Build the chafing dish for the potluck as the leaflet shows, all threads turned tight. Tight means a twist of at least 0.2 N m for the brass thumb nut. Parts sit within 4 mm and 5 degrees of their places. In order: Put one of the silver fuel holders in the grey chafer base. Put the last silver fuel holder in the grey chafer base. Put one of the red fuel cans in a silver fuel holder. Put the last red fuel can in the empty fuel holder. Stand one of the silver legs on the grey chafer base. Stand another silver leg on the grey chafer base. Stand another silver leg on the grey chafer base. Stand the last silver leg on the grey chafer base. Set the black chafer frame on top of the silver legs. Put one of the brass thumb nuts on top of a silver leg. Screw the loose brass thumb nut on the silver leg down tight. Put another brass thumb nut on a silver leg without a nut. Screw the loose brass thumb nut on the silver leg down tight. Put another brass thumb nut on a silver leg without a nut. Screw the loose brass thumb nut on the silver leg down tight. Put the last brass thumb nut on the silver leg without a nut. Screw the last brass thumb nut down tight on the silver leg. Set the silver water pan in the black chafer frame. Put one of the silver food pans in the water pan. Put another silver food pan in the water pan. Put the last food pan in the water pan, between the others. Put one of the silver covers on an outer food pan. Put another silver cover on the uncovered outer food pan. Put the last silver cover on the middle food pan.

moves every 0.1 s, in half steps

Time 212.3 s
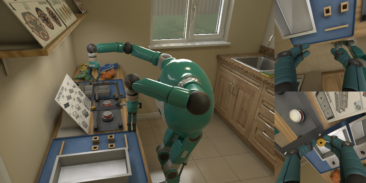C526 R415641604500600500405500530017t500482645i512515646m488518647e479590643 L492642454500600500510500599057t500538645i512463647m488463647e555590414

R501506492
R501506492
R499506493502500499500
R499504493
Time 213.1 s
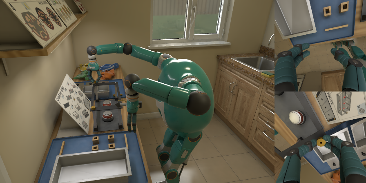C526 R415644602500600501405500530017t500482645i512515646m488518647e478591641 L492642454500600500510500599057t500538645i512463647m488463647e555590414

R500508500
R500506500
R500504500
R500504500
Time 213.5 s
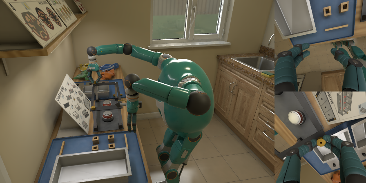C526 R415645602500600501405500530017t500482645i512515646m488518647e478592642 L492642454500600500510500599057t500538645i512463647m488463647e555590414

R500506500
hold
R500500500
Rt500507497m500491496
hold
Rm500491497
Rm500492497
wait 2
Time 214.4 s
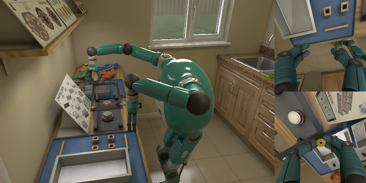C526 R415645602500600501405500530017t500482645i512515645m488518646e478592642 L492642454500600500510500599057t500538645i512463647m488463647e555590414

R500500500500528500500
R499500498497576500500
R497500497497606500500t500506499i500498500m500492498
R496500498500612500500
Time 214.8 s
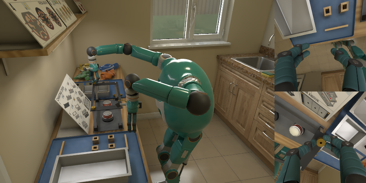C526 R415645602500600500436500577017t500482645i512515646m488518646e478592642 L492642454500600500510500599057t500538645i512463647m488463647e555590414

R496500498500614500500t500507498i500497499m500491497
R496500498500616500500t500508497i500496499m500490497
R496500498499614498500t500509496i500495498m500489496
R496500498499614498500e501488494
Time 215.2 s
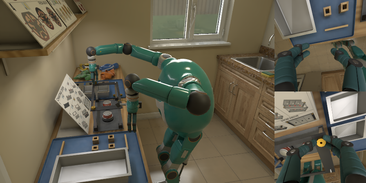C526 R414646602501600500516500599017t500483645i512515646m488519647e478591640 L492642454500600500510500599057t500538645i512463647m488463647e555590414

R497500500500614500500
R497500500500614500500t500508497m500488496
R497500500500614500500
R498500501499614498500
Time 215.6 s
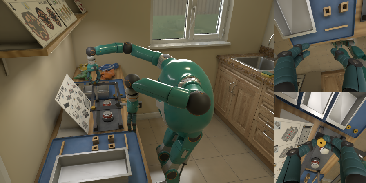C526 R413646602500600501585499552017t500483645i512515646m488519646e478589640 L492642454500600500510500599057t500538645i512463647m488463647e555590414

R498500501499614498500
R498500501500614500500
R500500503500614500500
R501500502500616500500e506486501
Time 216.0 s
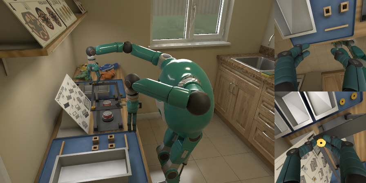C526 R413646603500600500595500470017t500483645i512515645m488519646e478588640 L492642454500600500510500599057t500538645i512463647m488463647e555590414

R501500502500616500500
R503500503500614500500
R503500503499614498500
R503500503499614498500
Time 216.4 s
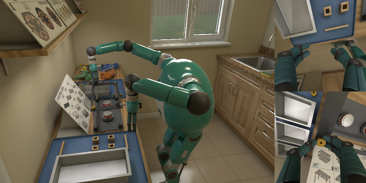C526 R414646603500600500539500408017t500483645i512515645m488519646e479586640 L492642454500600500510500599057t500538645i512463647m488463647e555590414

R503500503500616500500
R504500502500614500500
R503500500499614498500e505484496
R503500497499614498500
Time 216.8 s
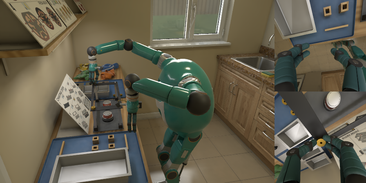C526 R415646603500600500456500410017t500483645i512515645m488519646e480583640 L492642454500600500510500599057t500538645i512463647m488463647e555590414

R502500499499586498500
R502500499500540500500
R500500500t500507498i500497500m500490497
Rt500505498i500498499m500491497
Rm500492497
Rt500503499i500499500m500496499
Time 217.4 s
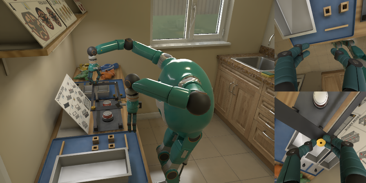C526 R415646603499600500433500426017t500482645i512515645m488518646e480582640 L492642454500600500510500599057t500538645i512463647m488463647e555590414

R496500498t500501500i500500501m500501500
R496500498500498500500t500499500i500502500m500502500
Rt500497500i500503500m500503500
R499500498500470500500t500496500i500504500m500504500
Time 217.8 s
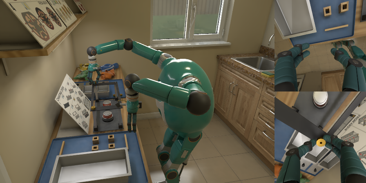C526 R415646603500600500434500425021t500481645i512516646m488521647e480582639 L492642454500600500510500599057t500538645i512463647m488463647e555590414

R499500498500428500500i500504500m500503500
R498500501500400500500m500501500
R498500501501392502500
R498500501501390502500
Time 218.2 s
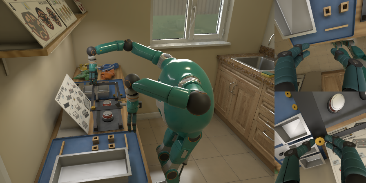C526 R414646603500600500493500400027t500477646i512520646m488523647e479585640 L492642454500600500510500599057t500538645i512463647m488463647e555590414

R500500500500388500500
R499500498500388500500t500499500i500501500
R499502498501388502500i500502501
R499500498501390502500e497502500
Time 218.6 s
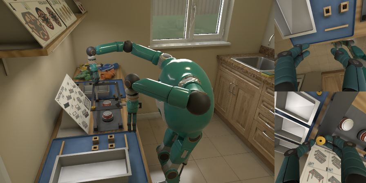C526 R414646603500600500570500428028t500477646i512521646m488523647e479587640 L492642454500600500510500599057t500538645i512463647m488463647e555590414

R499500498500390500500t500499500
R499500498500388500500i500501500
R499498498500388503500
R502500499501388502500
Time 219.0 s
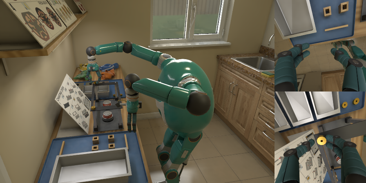C526 R414646602500600500600500503029t500476646i512523647m488523647e478588640 L492642454500600500510500599057t500538645i512463647m488463647e555590414

R502500499500388500500
R502500499500390500500
R500502500500390500500e504502502
R502500499501388502500
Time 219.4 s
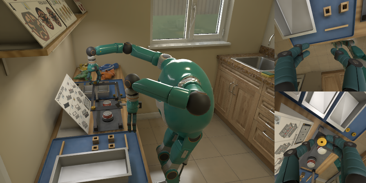C526 R414646602501600500565499576029t500476646i512523647m488523647e478590641 L492642454500600500510500599057t500538645i512463647m488463647e555590414

R500498497500388503500
R502502499500388500500
R501500502500390500500
R501500502500390500500
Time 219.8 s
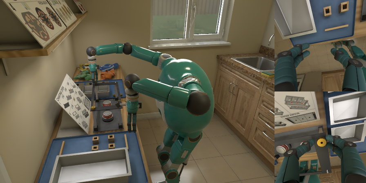C526 R414646602500600500487500599029t500476646i512523647m488523647e478591641 L492642454500600500510500599057t500538645i512463647m488463647e555590414

R501500502501388502500
R500500500500388503500
R501500502500388500500e503500503
R501500502500388500500
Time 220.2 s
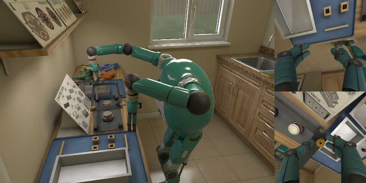C526 R415646602500600500417500556029t500476646i512523647m488523647e478592642 L492642454500600500510500599057t500538645i512463647m488463647e555590414

R501500502500390500500
R501502502500390500500
R498500501501388502500
R498500501501418502500
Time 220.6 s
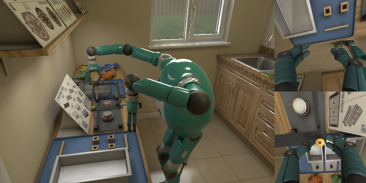C526 R414646603500600500403500477029t500476646i512523647m488523647e478594642 L492642454500600500510500599057t500538645i512463647m488463647e555590414

R500500500500462500500
hold
R500500500
Rt500501500i500499500m500499500
R501500502t500505500i500495500m500495500
